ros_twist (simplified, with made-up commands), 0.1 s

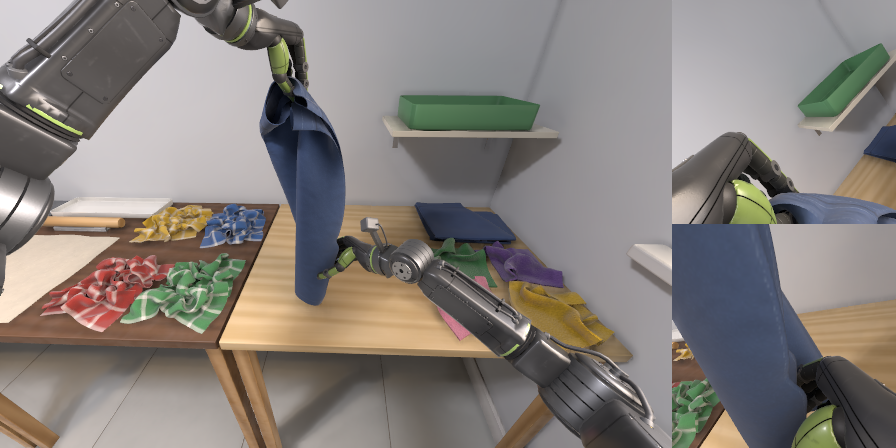R 588 52 915, -3 82 -57, 100 4 1, 55, tips 15 12 124, 21 82 125, 4 82 125, -13 82 122, -27 84 109. L 633 87 1280, 42 -20 -89, -80 38 -46, 2, tips 14 -30 123, 21 -47 125, 7 -48 126, -12 -47 122, -28 -89 109. Base. Head 2 32. Camera 114 4 1326, 85 3 -53, 4 -100 0

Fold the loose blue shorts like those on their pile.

right_twist: {linear: {x: 0.000, y: 0.000, z: 0.000}, angular: {x: 0.00, y: 0.00, z: 0.00}}
right_gripper: {position: 0.055}
right_thumb: {thumb_x: 0.000, thumb_y: 0.000, thumb_z: 0.000}
right_index: {index_x: 0.000, index_y: 0.000, index_z: 0.000}
right_middle: {middle_x: 0.000, middle_y: 0.000, middle_z: 0.000}
right_ring: {ring_x: 0.000, ring_y: 0.000, ring_z: 0.000}
right_little: {little_x: 0.000, little_y: 0.000, little_z: 0.000}
left_twist: {linear: {x: 0.000, y: 0.000, z: 0.000}, angular: {x: 0.00, y: 0.00, z: 0.00}}
left_gripper: {position: 0.000}
left_thumb: {thumb_x: 0.000, thumb_y: 0.000, thumb_z: 0.000}
left_index: {index_x: 0.000, index_y: 0.000, index_z: 0.000}
left_middle: {middle_x: 0.000, middle_y: 0.000, middle_z: 0.000}
left_ring: {ring_x: 0.000, ring_y: 0.000, ring_z: 0.000}
left_little: {little_x: 0.000, little_y: 0.000, little_z: 0.000}
cmd_vel: {linear: {x: 0.000, y: 0.000}, angular: {z: 0.00}}
head: {pan: 0.00, tilt: 0.00}
